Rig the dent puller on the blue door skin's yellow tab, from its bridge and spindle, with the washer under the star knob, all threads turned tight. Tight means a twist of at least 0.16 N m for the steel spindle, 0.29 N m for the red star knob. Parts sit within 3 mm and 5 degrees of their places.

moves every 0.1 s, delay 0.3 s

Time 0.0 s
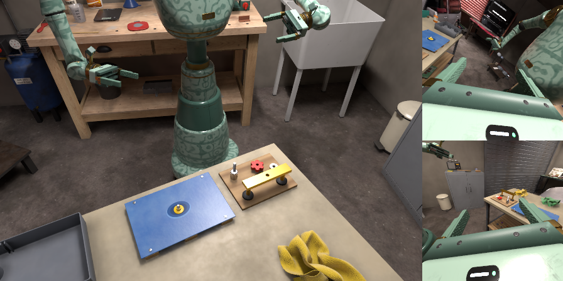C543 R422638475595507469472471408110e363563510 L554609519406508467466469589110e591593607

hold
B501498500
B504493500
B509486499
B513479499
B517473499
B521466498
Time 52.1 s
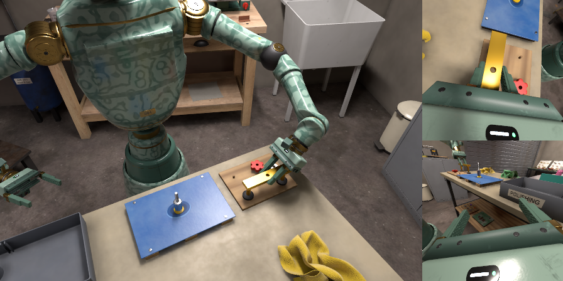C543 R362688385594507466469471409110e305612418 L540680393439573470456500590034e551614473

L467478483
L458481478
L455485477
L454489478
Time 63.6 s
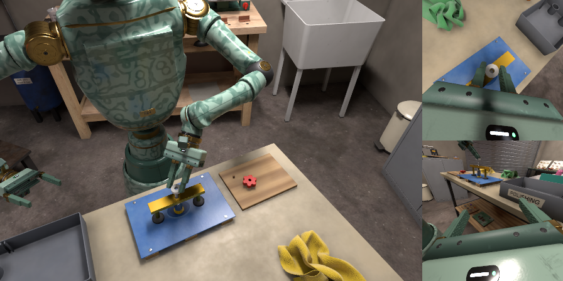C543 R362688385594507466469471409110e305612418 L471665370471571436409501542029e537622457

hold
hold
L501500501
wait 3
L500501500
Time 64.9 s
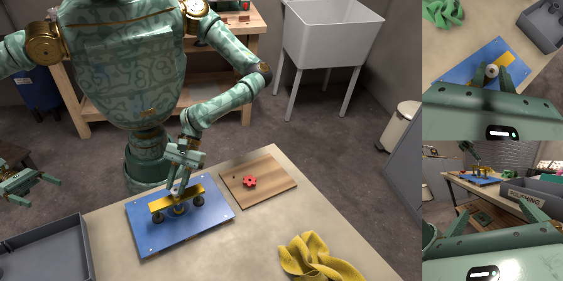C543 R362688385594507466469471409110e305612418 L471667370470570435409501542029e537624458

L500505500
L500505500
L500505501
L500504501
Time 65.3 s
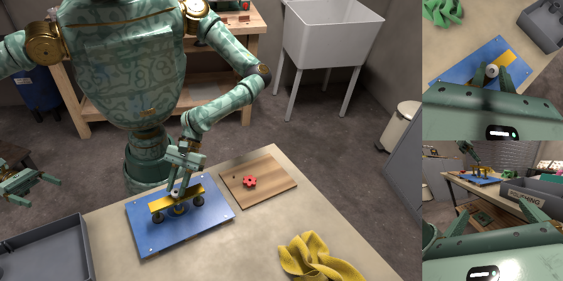C543 R362688385594507466469471409110e305612418 L471668370471570435409501542029e536625458

L500505500
L500505500
L500505500
L500504501
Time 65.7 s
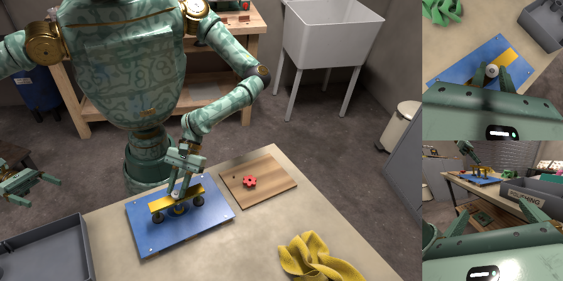C543 R362688385594507466469471409110e305612418 L471671370471570435409501542029e536627459

L500500500
hold
hold
hold
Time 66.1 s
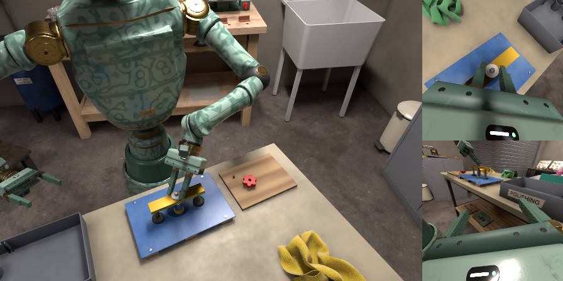C543 R362688385594507466469471409110e305612418 L471672370470570435409501542029e536627459

hold
hold
L500500501500500500515
hold
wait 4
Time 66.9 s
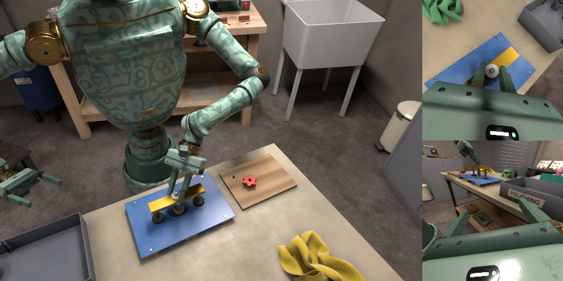C543 R362688385594507466469471409110e305612418 L471672370470570435409501542029e536627459

L500499500
hold
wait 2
L502491501501500500500
L506483504503499499500
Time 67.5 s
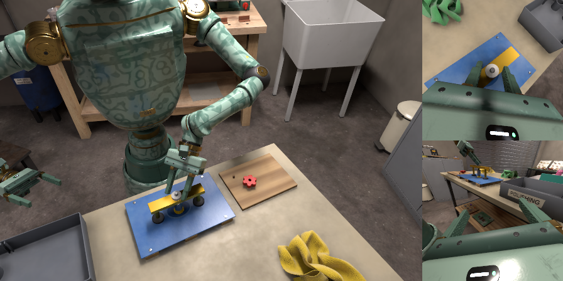C543 R362688385594507466469471409110e305612418 L471672370471570435409501542044e536627459

L520484513506497498500
L534492523509496497500
L543500528512495497500
L546505530514495496520
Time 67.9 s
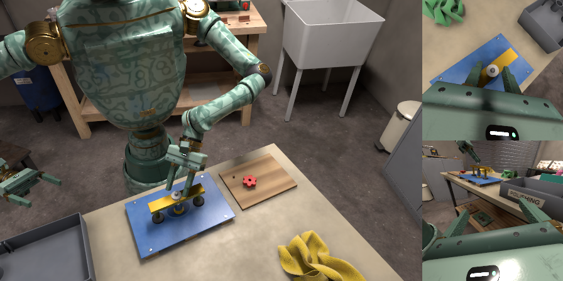C543 R362688385594507466469471409110e305612418 L476666374474574439408500539044e539623459

L546507530516494496500
L547509531517494496500
L546511531517494495500
L546512531517493495500
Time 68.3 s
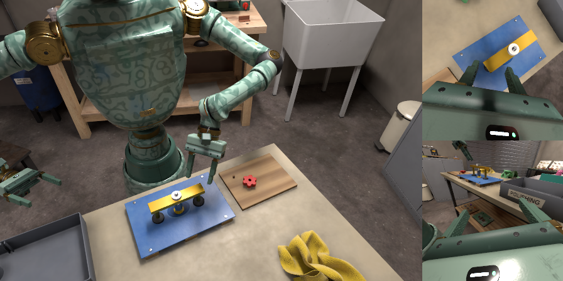C543 R362688385594507466469471409110e305612418 L493668385481585451405498533064e548615468

L545512530517493495500
L545513530517493495500
L545514531516494495500
L545515531515494496500
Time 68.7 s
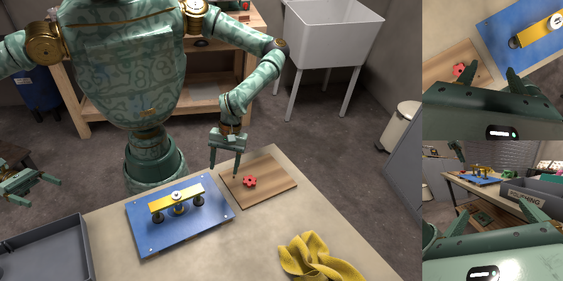C543 R362688385594507466469471409110e305612418 L511673398490595471403497523064e553610475

L542515529514495496500
L537515525512495496500e504493507
L528513518508496497500
L518511512505498498500
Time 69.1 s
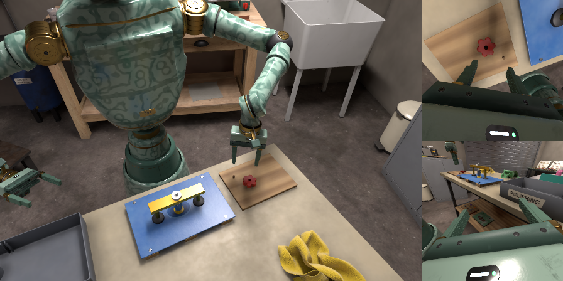C543 R362688385594507466469471409110e305612418 L529679411497600492401498514064e556607481

L508506507503499499500
L503502503
hold
hold
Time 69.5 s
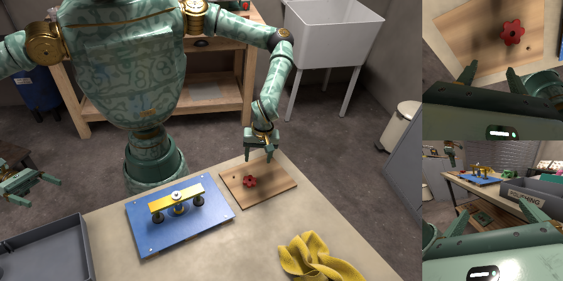C543 R362688385594507466469471409110e305612418 L538683416500600500401500510064e556606482

L495500490500502500500
L489500479500504500500
L484501469500506500500
L482501465499506500500
L484500469499505500500
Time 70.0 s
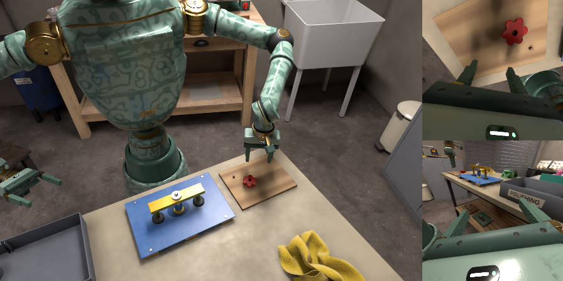C543 R362688385594507466469471409110e305612418 L537684414500600500401500512064e555607478

L489499478499504500500
L495499489
hold
L499500500
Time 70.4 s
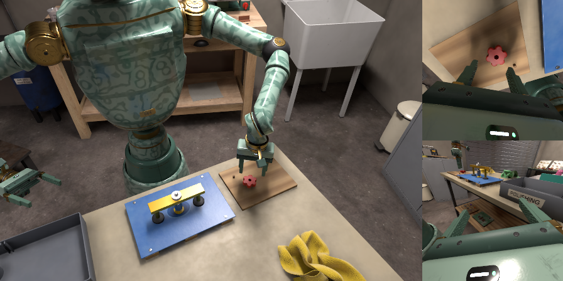C543 R362688385594507466469471409110e305612418 L530684400499600500402499519064e549608466

hold
hold
hold
L501509501500500499500
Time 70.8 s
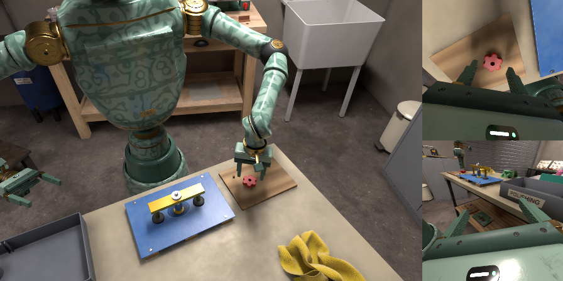C543 R362688385594507466469471409110e305612418 L529684399500600500402500520064e549608465

L501518501
L500521501
L500518501
L500510500
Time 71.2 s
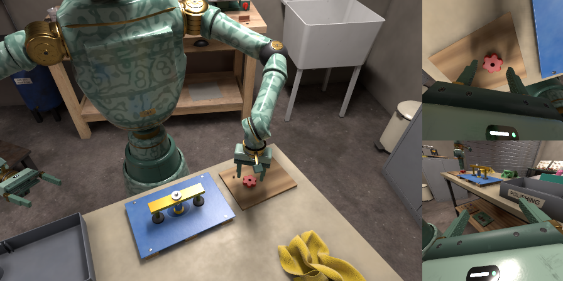C543 R362688385594507466469471409110e305612418 L530689399500600500402500521064e548610465

hold
hold
L500500500500499500460
L500500500500499500460
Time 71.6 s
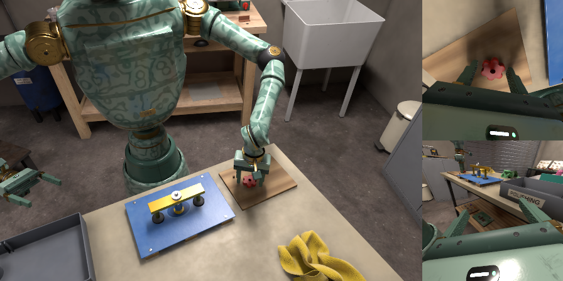C543 R362688385594507466469471409110e305612418 L530693399500600500402500520064e547613464

L500500501500500500460
L500499501500500500490
L500499501500500500490
L500499500500500500490
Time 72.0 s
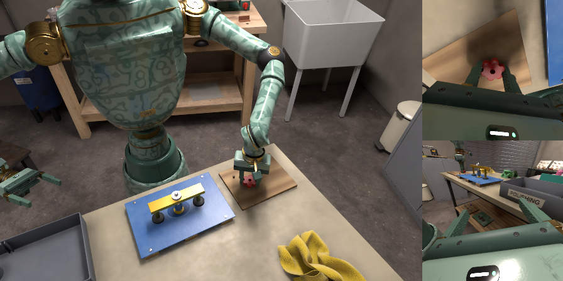C543 R362688385594507466469471409110e305612418 L530693399500600500402500520044e547613464

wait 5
L498490499500498500500
L494480498500495500500
L484472493500491500500
L473470489500487500500
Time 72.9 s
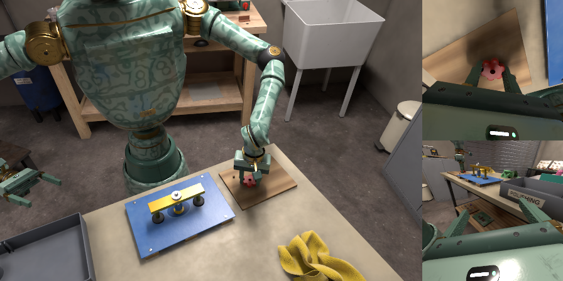C543 R362688385594507466469471409110e305612418 L529692399500600500402500519044e547612464

L466472485500484500500
L464476484500482500500
L463480485500482500500
L464482485500483500500
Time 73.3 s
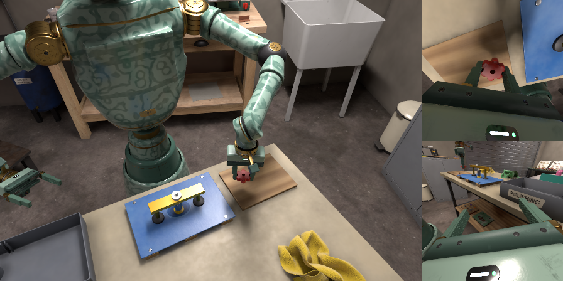C543 R362688385594507466469471409110e305612418 L520680394500600499400500501044e545608460

L464483484500483500500
L464485485500482500500
L463486485500482500500
L462486484499483500500
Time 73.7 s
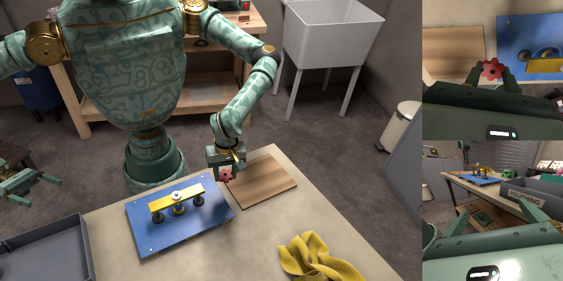C543 R362688385594507466469471409110e305612418 L504672387500600500403500475044e538606450

L461487482499483500500
L460489482500482501500
L459491482500483501500
L461494483499486500500
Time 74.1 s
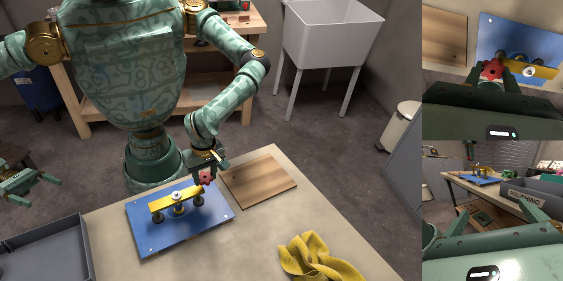C543 R362688385594507466469471409110e305612418 L488666380500600500413500451044e528605440

L471501488499490500500
L482505493499494500500
L493505498
hold
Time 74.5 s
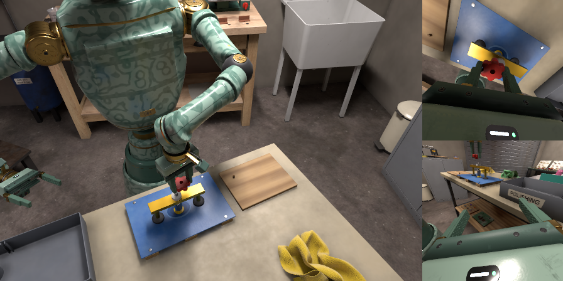C543 R362688385594507466469471409110e305612418 L473664373500600500425500434044e514605432

L500500500500500500500
hold
hold
hold
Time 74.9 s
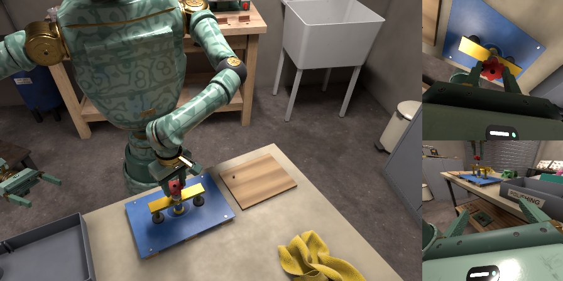C543 R362688385594507466469471409110e305612418 L471666372500600500427500432044e512606432

L501501500
L501503500
L501504500501500500500
L501504500
L501504500
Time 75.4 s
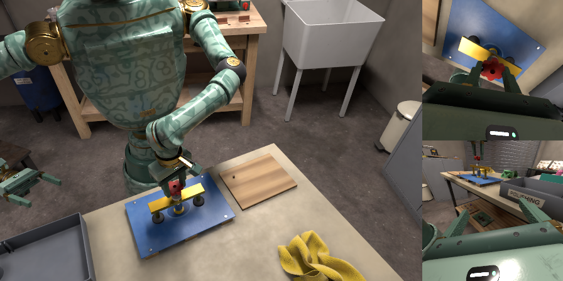C543 R362688385594507466469471409110e305612418 L471667372500600500427500432044e512606432

L500504500
L500504500
L500504501
hold
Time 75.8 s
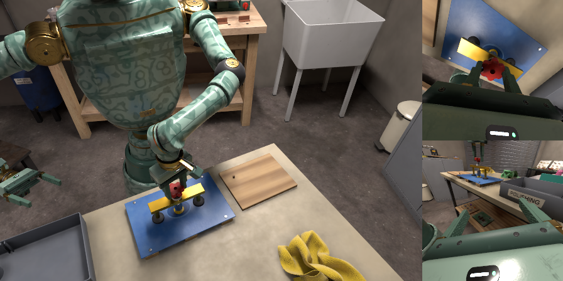C543 R362688385594507466469471409110e305612418 L471669372500600501427500432044e511607432

L500499500
hold
hold
hold
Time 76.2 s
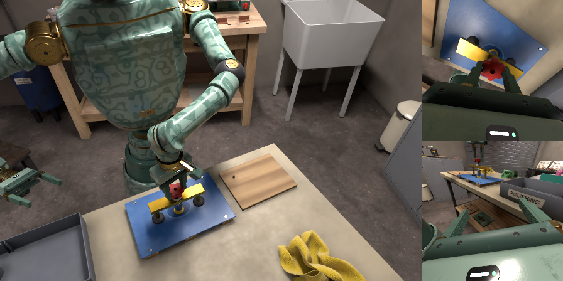C543 R362688385594507466469471409110e305612418 L471669372500600500427500432044e511608432

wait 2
L500500500500512500500
L500501500500534500500
L501502500500550500500
L501502500500555500500
L501502500500556500500
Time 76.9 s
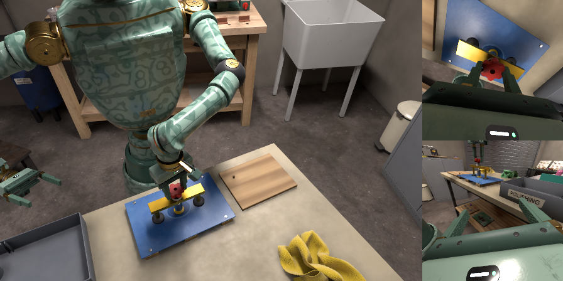C543 R362688385594507466469471409110e305612418 L471669372500600500409500458044e511606432

L501502500500556501500
L501501500500556501500
L500501500500556500500
L500501500500557501500
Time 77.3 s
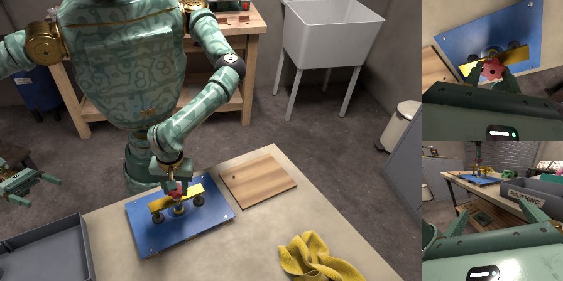C543 R362688385594507466469471409110e305612418 L471669372500600500404500528044e511602431

L501501500500556501500
L501501500500556501500
L501500500500556501500
L501500500501556501500
